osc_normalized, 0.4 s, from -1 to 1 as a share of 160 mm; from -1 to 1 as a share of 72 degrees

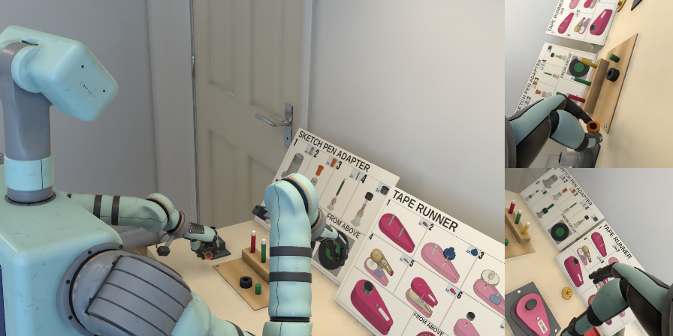R 499 -132 225, 0 0 -100, 100 0 0, 81, tips 13 -10 103, 18 89 104, 3 90 105. L 554 291 45, 32 19 -93, -83 52 -18, 4, tips 13 -27 104, 13 -52 106, 5 -37 56. Camera -273 -811 851, 61 69 -38, 75 -66 0

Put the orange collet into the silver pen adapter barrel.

[0.000, 0.000, 0.000, 0.000, 0.000, 0.000, -1.00, 0.000, 0.000, 0.000, 0.000, 0.000, 0.000, 0.000, 0.000, 0.000, 0.046, -0.033, 0.012, -0.182, 0.056, 0.113, 1.00, 0.000, 0.000, 0.000, 0.000, 0.000, 0.000, 0.000, 0.000, 0.000]
